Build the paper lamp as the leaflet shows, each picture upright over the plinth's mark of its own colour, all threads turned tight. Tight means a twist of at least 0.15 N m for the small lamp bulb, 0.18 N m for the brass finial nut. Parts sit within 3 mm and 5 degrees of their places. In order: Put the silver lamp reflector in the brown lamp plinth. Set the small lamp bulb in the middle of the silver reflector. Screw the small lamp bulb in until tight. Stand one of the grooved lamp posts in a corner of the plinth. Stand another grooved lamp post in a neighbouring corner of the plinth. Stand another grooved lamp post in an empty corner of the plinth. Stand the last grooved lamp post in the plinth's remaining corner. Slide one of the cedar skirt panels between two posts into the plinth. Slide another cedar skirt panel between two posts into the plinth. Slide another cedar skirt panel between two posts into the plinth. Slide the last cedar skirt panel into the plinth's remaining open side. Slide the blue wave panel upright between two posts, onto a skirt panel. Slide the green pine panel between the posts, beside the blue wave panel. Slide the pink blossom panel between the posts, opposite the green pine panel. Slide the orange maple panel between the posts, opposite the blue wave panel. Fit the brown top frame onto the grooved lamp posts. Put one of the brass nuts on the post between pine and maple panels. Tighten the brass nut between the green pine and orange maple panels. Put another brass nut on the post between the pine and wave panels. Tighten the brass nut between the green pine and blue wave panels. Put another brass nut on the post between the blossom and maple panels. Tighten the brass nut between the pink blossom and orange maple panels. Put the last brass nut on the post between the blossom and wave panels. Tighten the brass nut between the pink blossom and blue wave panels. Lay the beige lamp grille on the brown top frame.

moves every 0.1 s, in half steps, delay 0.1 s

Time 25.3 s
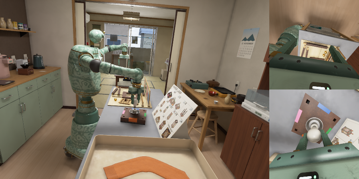C517 R507610511500600500580500561043e436544506 L467574726500600500600500503110e409529768

R501506501497476500500
R503508500497472500500
R501506499500476500500
R500504500500482500500
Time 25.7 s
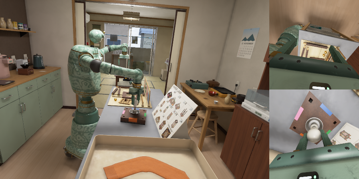C517 R508612511500600499569501572043e437544506 L467573726500600500600500503110e409529768

hold
hold
hold
R500502500
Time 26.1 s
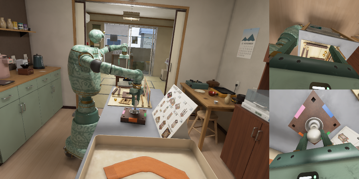C517 R508612511500600499563501578043e437544507 L467573726500600500600500503110e409529768

R500504500
R497506500501498499500
R497508500
R497510500
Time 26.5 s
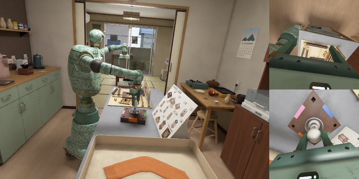C517 R508613511500600500563500578043e437545506 L467574726500600500600500503110e409529768

R499508501
R499508501
R499508501
R499510501
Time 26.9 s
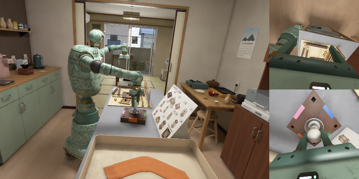C517 R508615511500600500562500578043e437545506 L467574726500600500600500503110e409529768

R500498500
hold
hold
hold
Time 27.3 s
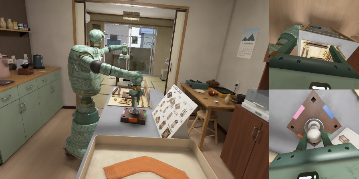C517 R508616511500600500563500578043e437546506 L467574726500600500600500503110e409529768

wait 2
R499500501500548500500
R497500500500596500500
R497500500500618500500
R497500500500618500500
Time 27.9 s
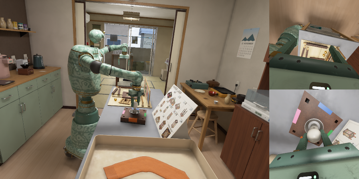C517 R508616511500600500584500554043e437546506 L467573726500600500600500503110e409529768

R499500501500618500500
R499500501500618500500
R499500501501620499500
R499500501501620499500
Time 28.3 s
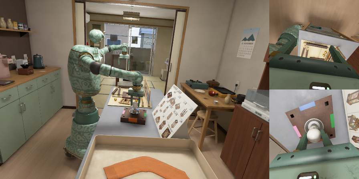C517 R507616511500600499596500472043e437548506 L467573726500600500600500503110e409529768

R499500501501620499500
R500500500501622499500
R500500500501620499500
R500500500500620500500
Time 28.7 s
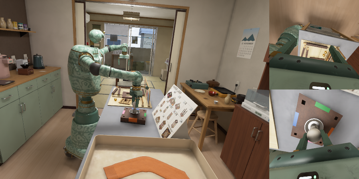C517 R507616511500600500541500409043e436549506 L467573726500600500600500503110e409529768

R501500501500620500500
R501500501501618499500e500502500
R500500500501620499500
R500500500501620499500
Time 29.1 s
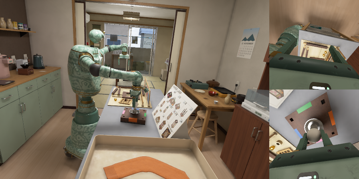C517 R507616511500600499458499409043e436551506 L467573726500600500600500503110e409529768

R500500500501618499500
R501500499501618499500
R501500499501620499500
R501500499501620499500
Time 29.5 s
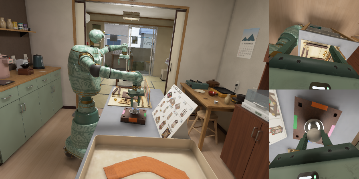C517 R507616512500600499404499473043e436552506 L467574726500600500600500503110e409529768

R501500499501620499500
R501502499500620497500
R500502500500618497500
R499502499500618500500
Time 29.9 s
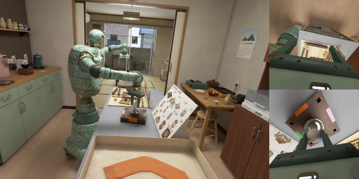C517 R508616512500600500418500557043e436554506 L467573726500600500600500503110e409529768

R499502499500618500500e500502500
R499502499500612500500
R499500499500572500500
hold
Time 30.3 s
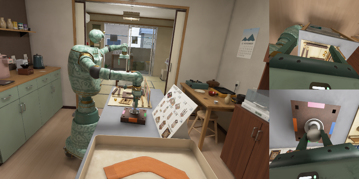C517 R508616511500600500487500599043e436555506 L467574726500600500600500503110e409529768

R499500499500504500500
hold
R499500499500500500512
hold
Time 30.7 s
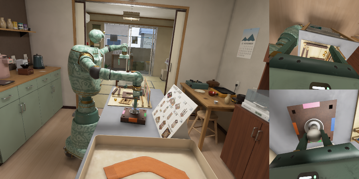C517 R508616511500600500499500600043e436555506 L467574726500600500600500503110e409529768

hold
hold
R500500503500492500500
R499500501500452500500
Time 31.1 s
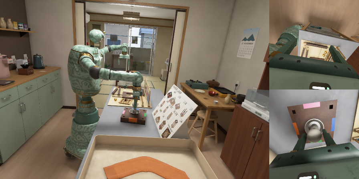C517 R508616511500600500499500600055e436555506 L467573726500600500600500503110e409529768

R500500500499410499500
R500500500499386499500
R499500501499382501500
R499498501499380501500
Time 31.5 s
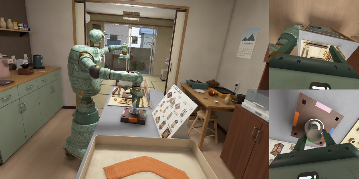C517 R508617511500600500439501579055e436555506 L467573726500600500600500503110e409529768

R499498501500382500500
R500498500500382500500
R499500499500382500500
R499500499500382500500
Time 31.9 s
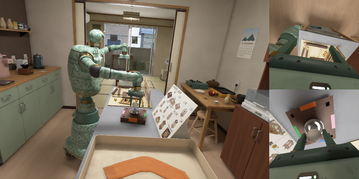C517 R508617511500600500400500495055e436553506 L467573726500600500600500503110e409529768

R497498500500382500500
R497498500499382499500
R500498500499380499500
R499500499500382500500
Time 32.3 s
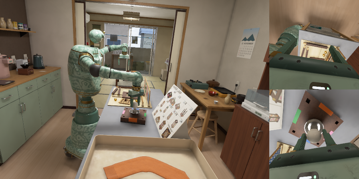C517 R507616511500600500430500428055e436552506 L467573726500600500600500503110e409529768

R500500500500382500500
R499498499500382500500
R499498499500382500500
R500498500500380500500
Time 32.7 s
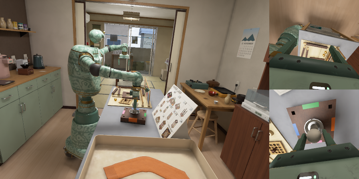C517 R507617511500600500509500400055e436550506 L467573726500600500600500503110e409529768

R500500500500382500500
R500500500500382500500e504486502
R499498499500382500500
R500498500500382500500
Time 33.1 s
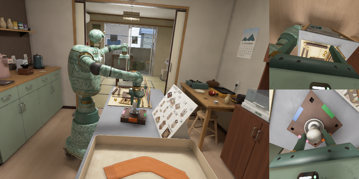C517 R507617511500600500581500442055e437549506 L467574726500600500600500503110e409529768

R500500500500390500482
R500498500500430500500
R500498500500472500500
hold
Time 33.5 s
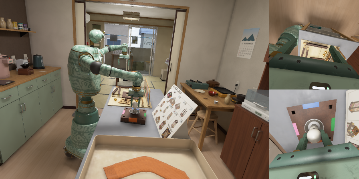C517 R507617511500600500600500501043e437547506 L467573726500600500600500503110e409529768

R500498500500508500492
R499500499500546500500
R499500499500586500500
R499500499500606500500
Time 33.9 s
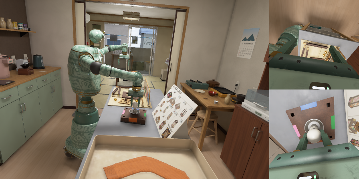C517 R507617511500600500598500480043e437548506 L467573726500600500600500503110e409529768

R500500500500608500500
R500500500500610500500
R500500500500612500500
R500500500500612500500
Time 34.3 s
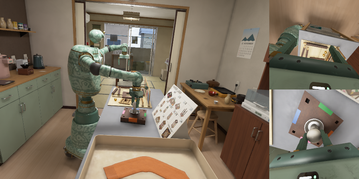C517 R507617511500600500554500416043e436549506 L467573726500600500600500503110e409529768

R500500500500610500500
R500500500500612500500
R500500500501612499500
R500500500501612499500
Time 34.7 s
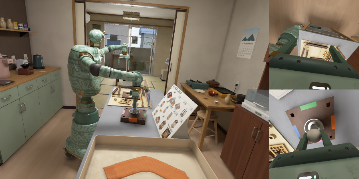C517 R507617511500600500478500403043e436551506 L467573726500600500600500503110e409529768

R500500500501610499500
R500500500501610499500
R500500500501612499500e500500500
R500500500501612499500
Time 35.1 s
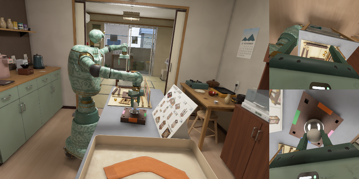C517 R507617512500600499415500448043e436552506 L467573726500600500600500503110e409529768

R500500500501610499500
R501500499501610499500
R501500499501610499500
R500500497500612497500
